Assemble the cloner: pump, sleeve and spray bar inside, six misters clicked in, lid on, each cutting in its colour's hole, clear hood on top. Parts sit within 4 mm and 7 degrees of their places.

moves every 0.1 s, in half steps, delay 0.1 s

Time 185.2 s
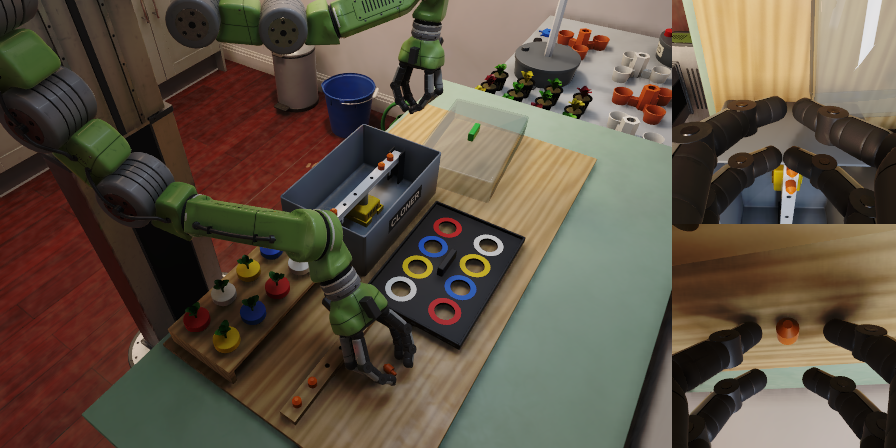C545 R513689352549572451571500571038t518479646i518533646m482520647r482480647e409639407 L535658495488598483582500443003t518513644i518493645m482491644r482508644e466611500

R496500504482500481500i500495500 Lt500468477i500540461m500542461r500458460
R496500501489500488500i500495500 Lt500475483i500534471m500535471r500465470
Lt500482488i500527480m500528481r500472480
Ri500497500 Lt500489493i500520487m500520488r500480487
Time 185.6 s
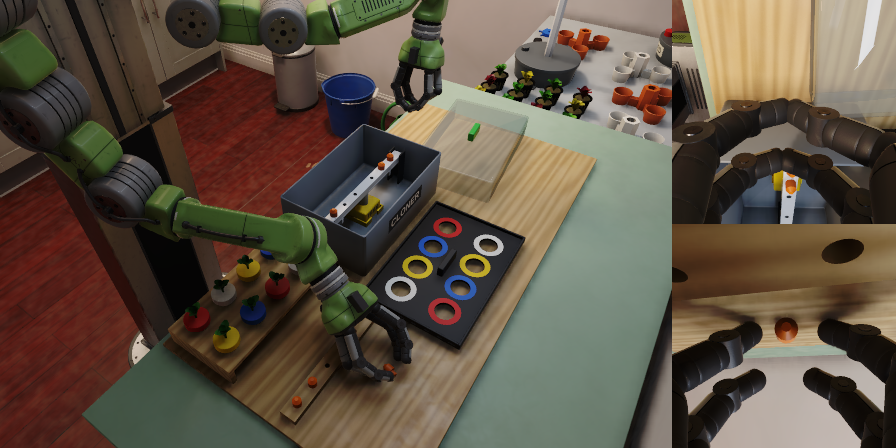C545 R513689353558558443571500571034t518479646i518529646m482521647r482479647e403642410 L535658495488598483582500443000t518507641i518498643m482495641r482504642e466611500

Lt500495497i500511494m500511494r500489494
Lt500501500i500502500m500502500r500497499
Lt500505502i500495503m500496503r500503502
Lm500497502
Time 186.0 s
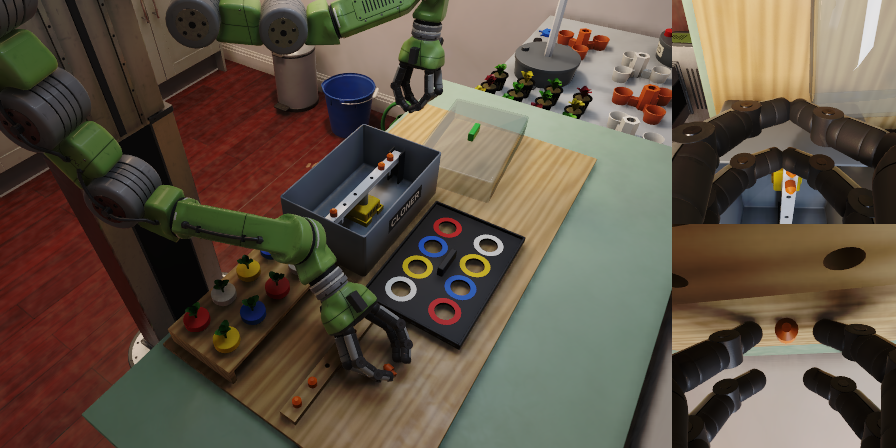C545 R513689353558558442571500571031t518479646i518526646m482521647r482479647e402642410 L535658495488598483582500443000t518510642i518497644m482493643r482505643e466611500

Lt500501501i500499501m500501500r500499500
Lt500483492i500523486m500523486r500477486
Lt500469481i500540466m500540468r500461468
Ri500500501 Lt500470479i500538464m500540465r500460464
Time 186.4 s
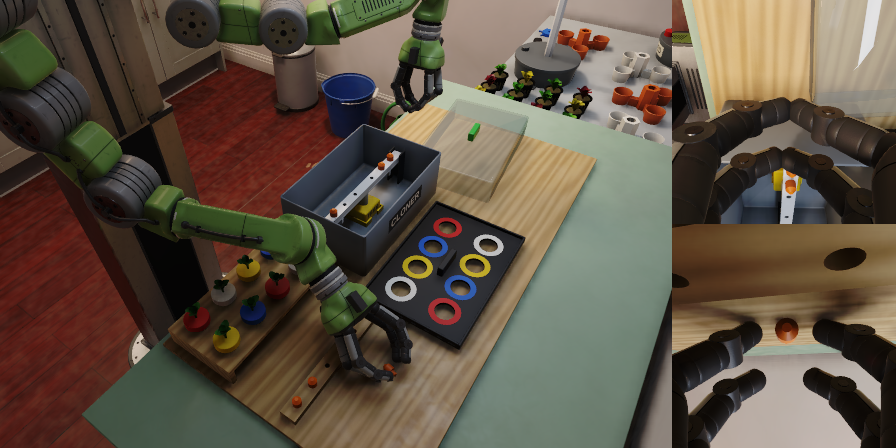C545 R513689353558558442571500571031t518479646i518526646m482521647r482479647e402642410 L535658495488598483582500443000t518509643i518498644m482494643r482505643e466611500

Lt500478485i500532474m500533475r500468475
Lt500484490i500524482m500525483r500475483
Lt500491495i500516490m500517490r500483490
Lt500498498i500507496m500508496r500492496
Lt500504501i500498501m500499501r500501501
Lt500505502i500496503m500497502r500504502
